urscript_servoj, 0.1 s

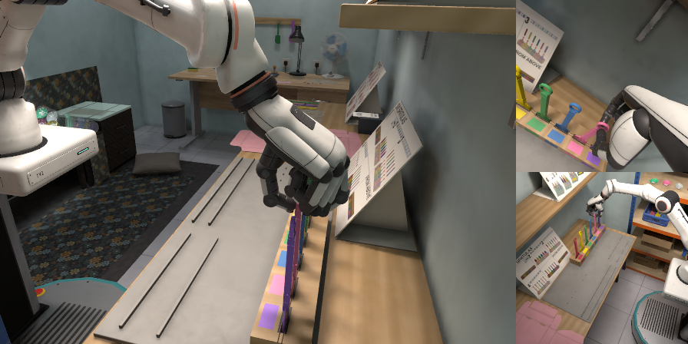R joints 21 48 58 4 52 -42, 829 -225 1022, -7 5 -100, 100 -2 -7, 0, tips 24 51 155, 26 80 157, 9 64 89, -14 61 79, -32 59 72. Torso joints 567. Base. Camera 864 -710 1315, -19 89 -42, 98 22 3
servoj([0.3699, 0.8323, 1.0089, 0.0773, 0.9099, -0.7374])
rq_move(255)
set_thumb([0.024, 0.051, 0.155])
set_index([0.026, 0.080, 0.157])
set_middle([0.009, 0.064, 0.089])
set_ring([-0.014, 0.061, 0.079])
set_little([-0.032, 0.059, 0.072])
set_torso([0.567])
set_base([0.000, 0.000, 0.0000])

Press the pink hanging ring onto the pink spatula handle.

rq_move(241)
set_thumb([0.024, 0.046, 0.155])
set_index([0.025, 0.087, 0.157])
set_middle([0.009, 0.062, 0.097])
set_ring([-0.014, 0.057, 0.084])
set_little([-0.032, 0.058, 0.074])
set_base([0.000, 0.000, 0.0001])
